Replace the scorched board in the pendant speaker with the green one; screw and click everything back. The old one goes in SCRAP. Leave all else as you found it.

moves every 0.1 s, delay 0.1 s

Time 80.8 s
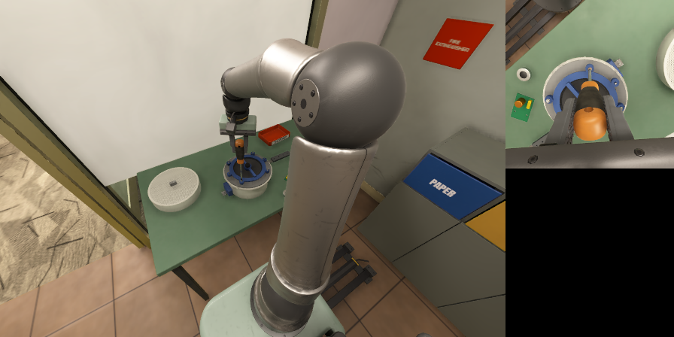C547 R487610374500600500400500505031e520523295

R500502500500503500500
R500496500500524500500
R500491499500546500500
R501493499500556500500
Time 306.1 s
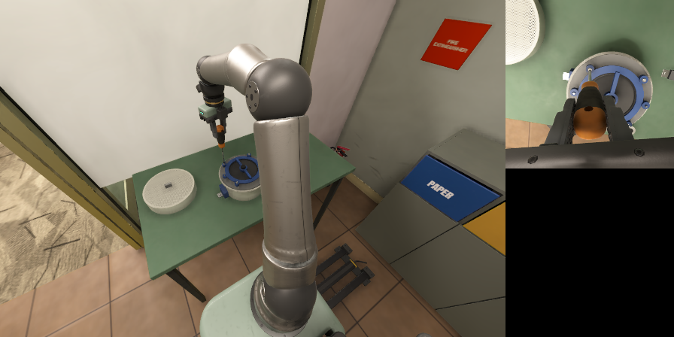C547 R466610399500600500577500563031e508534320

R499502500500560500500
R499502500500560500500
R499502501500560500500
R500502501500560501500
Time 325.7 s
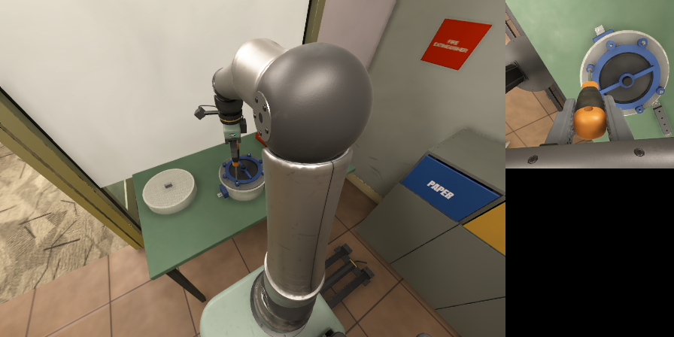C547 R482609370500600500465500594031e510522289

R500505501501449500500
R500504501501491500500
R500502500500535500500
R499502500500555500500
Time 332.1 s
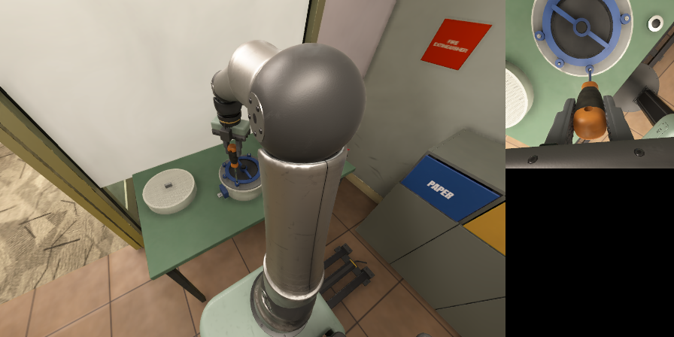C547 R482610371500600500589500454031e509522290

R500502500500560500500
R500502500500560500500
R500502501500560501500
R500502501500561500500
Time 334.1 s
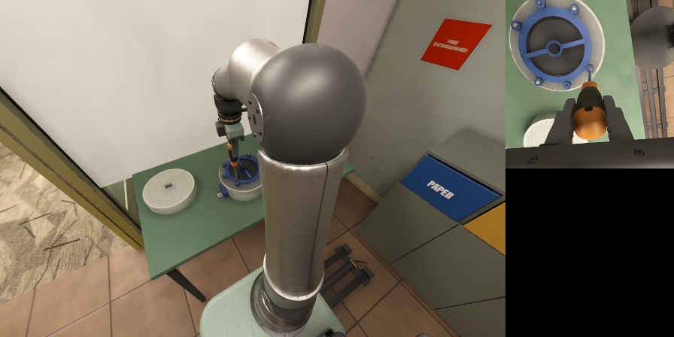C547 R482609371500600500546500411031e509522289

R500500499500441500500
R500500499500441500500
R500500500500441500500
R500500500500442500500
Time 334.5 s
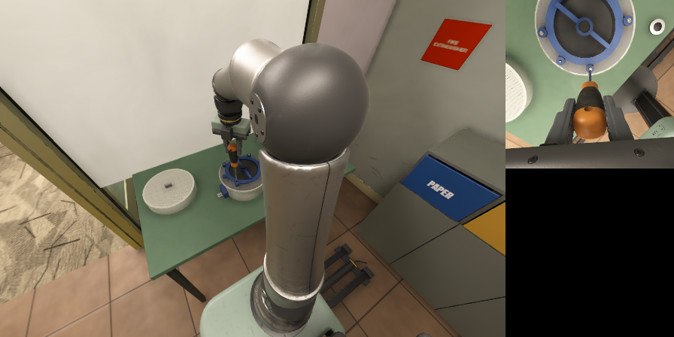C547 R482609371500600500598500480031e509522289

R500500500500442499500
R500500500500441499500
R500500500500441500500
R501499500500441500500
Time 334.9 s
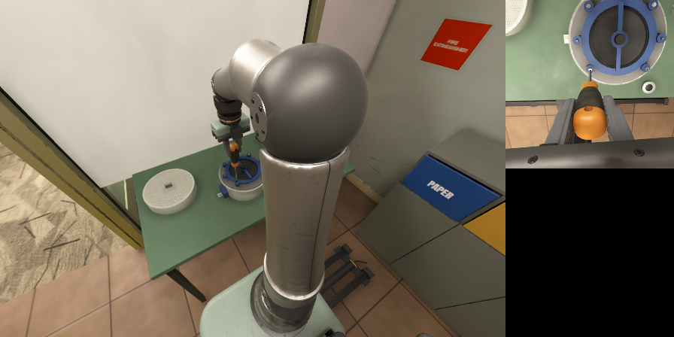C547 R482609371500600500577500564031e510522289

R500499499500441500500
R500500500500441500500
R501500500500441500500
R500500500500441500500
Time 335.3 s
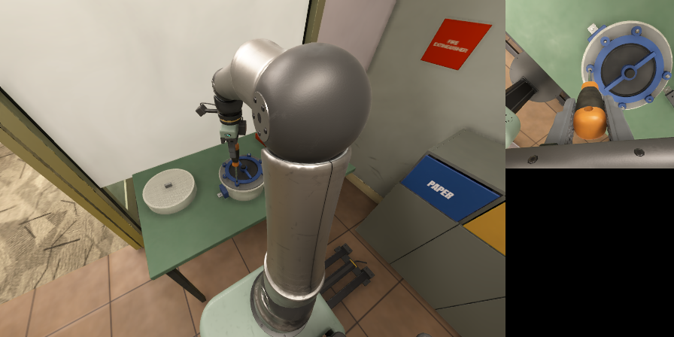C547 R482609371500600500498500600031e510522289

R500503500500441500500
R500506501500450500500
R500504500500491500500
R500502500500535500500
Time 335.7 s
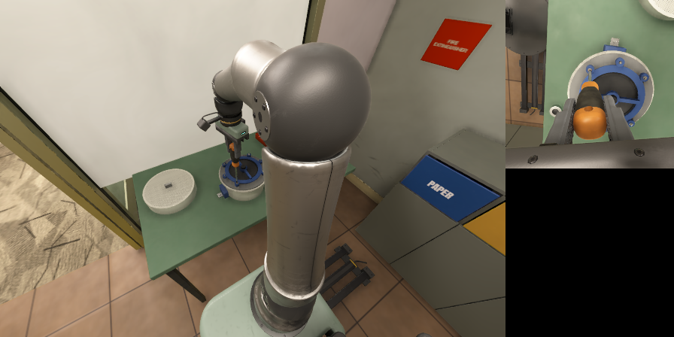C547 R482610371500600500431500572031e510522290

R500502500500556500500
R500502500500560500500
R500502500500560500500
R500502500500560500500
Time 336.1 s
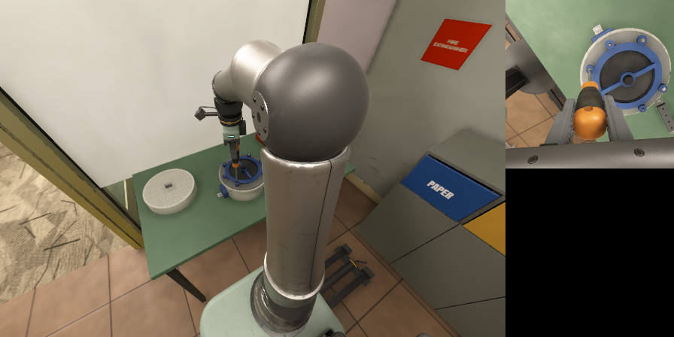C547 R482610371500600500503500600031e510522290

R499502500500560500500
R499502500500560500500
R500502500500561501500
R500502500500561501500
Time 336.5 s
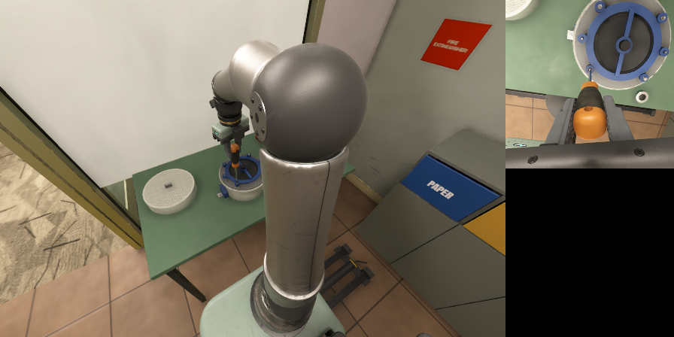C547 R482610371500600500580500560031e509522290

R500502500500560500500
R499502501500560500500
R500502501500561501500
R500502500500561501500
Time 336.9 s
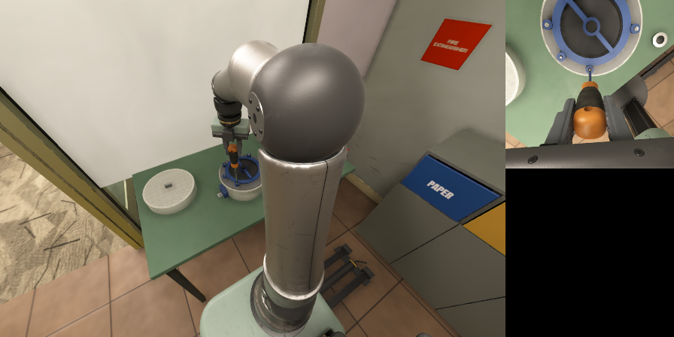C547 R482610371500600500593500464031e509522290

R500502500500560500500
R500502500500560500500
R500502501500560501500
R500502500500560500500
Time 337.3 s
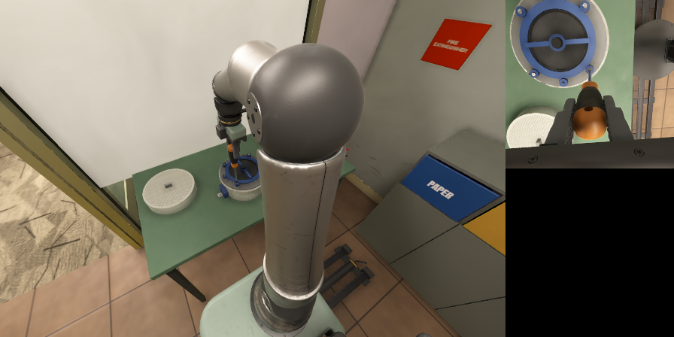C547 R482611371500600500541500409031e509522290

R500502500500560500500
R500502500500561500500
R500502500500561500500
R500502500500556500500
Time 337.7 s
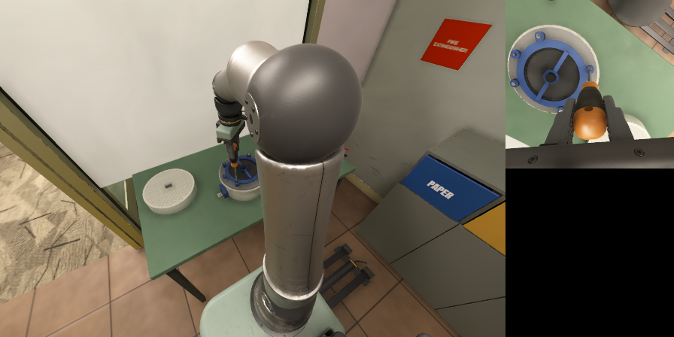C547 R482611371500600500454500411031e508522290

R500502500500535500500
R500502500500513500500
hold
hold
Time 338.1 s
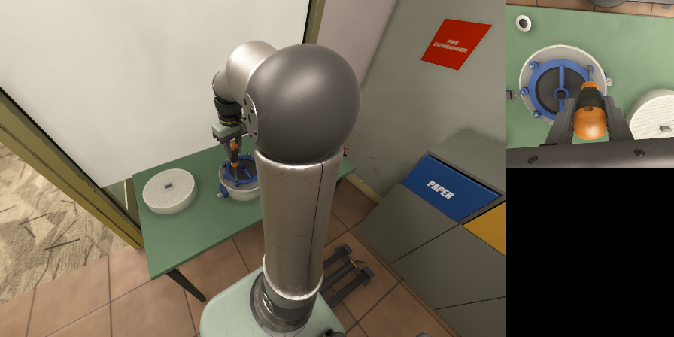C547 R482611371500600500422500437031e508522289

R500492500
R501484501500497500500
R506485503500477500500
R512491507500454500500
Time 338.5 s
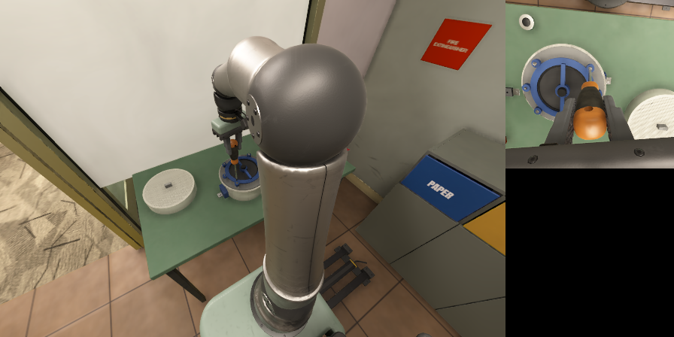C547 R483606371500600500432500426031e509522288

R520495512500444500500
R528497516500442500500
R533499519500443500500
R534499520500443500500
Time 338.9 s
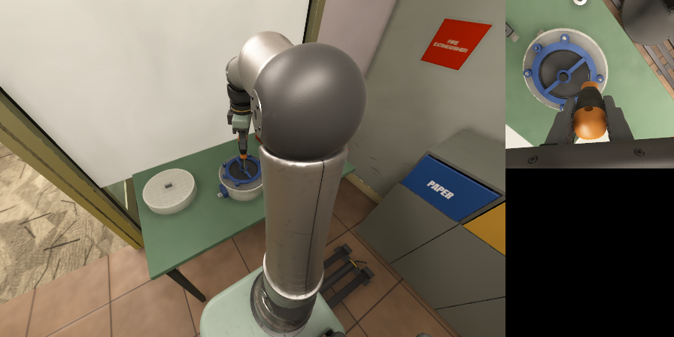C547 R492604377500600500501500400031e510522290

R533499519500443500500
R532499518500442499500e507503514
R525499514500441499500
R517499509500441500500
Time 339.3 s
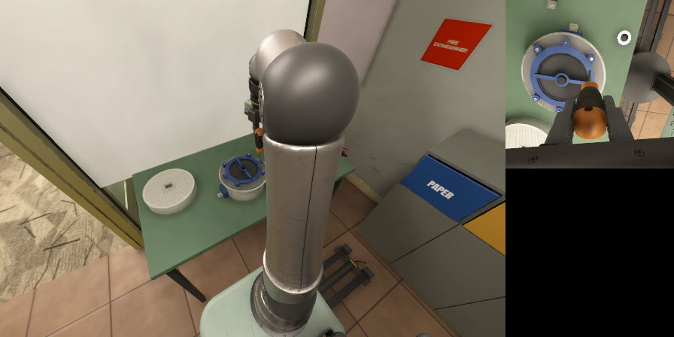C547 R508604385500600500584500445031e512524297

R507500504500441500500
R502501501500441500500
R500501500500441500500
R500501500500442500500
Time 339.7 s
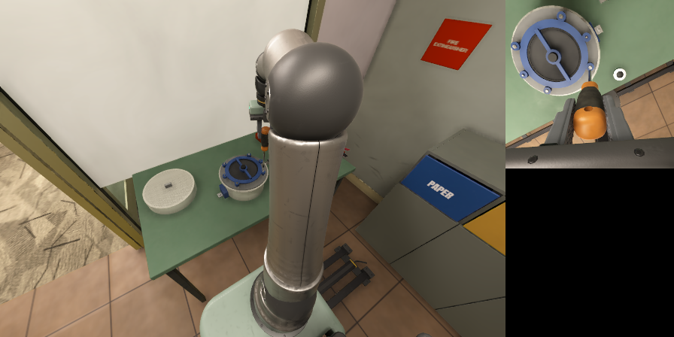C547 R510604386500600500595500531031e513524299

R500502500500442500500
R500502500500441500500
R501502500500441500500
R501502499501441500500
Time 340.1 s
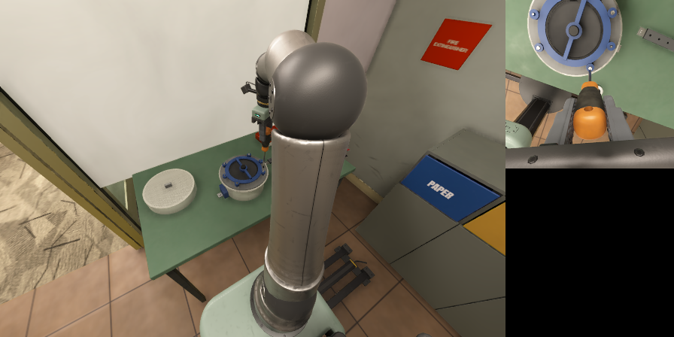C547 R510605387500600499546500589031e514524299

R500503499501442500500
R500503500500442500500
R500505501500441500500
R501506501500442500500
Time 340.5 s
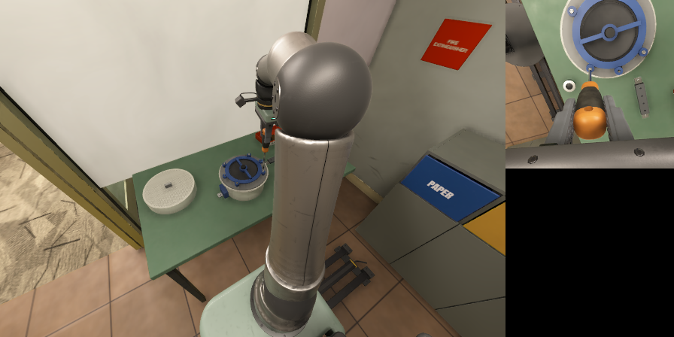C547 R510607386500600500460500592031e515524299

R500505500500442499500
R500504500500444500500
R500505500500464500500
R500506500500489500500
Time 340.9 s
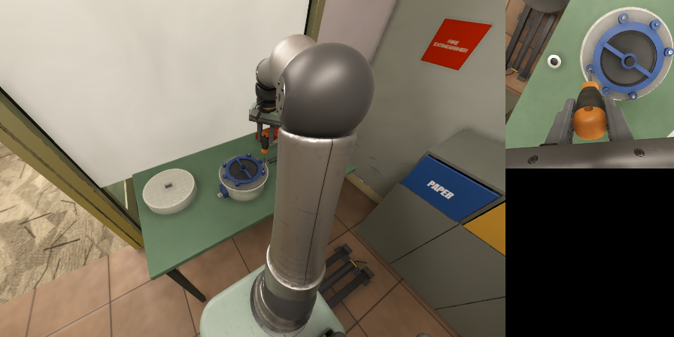C547 R510609387500600500405500532031e517524300

R499504500500519500500
R500503500500544500500
R500503500500555500500
R500503500500558500500
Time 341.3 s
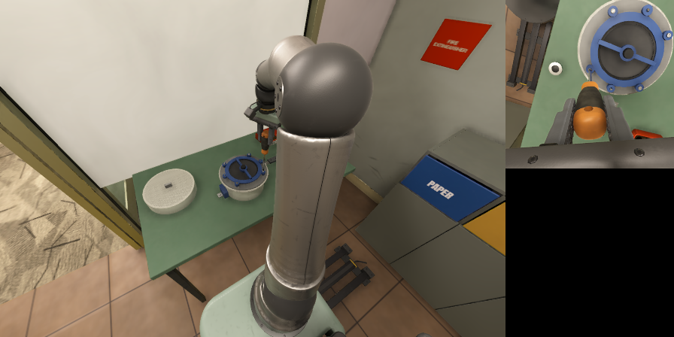C547 R510609387500600500424500565031e516525300

R500503500500558500500
R500503500500558500500
R500503500500558500500
R499503500500558500500
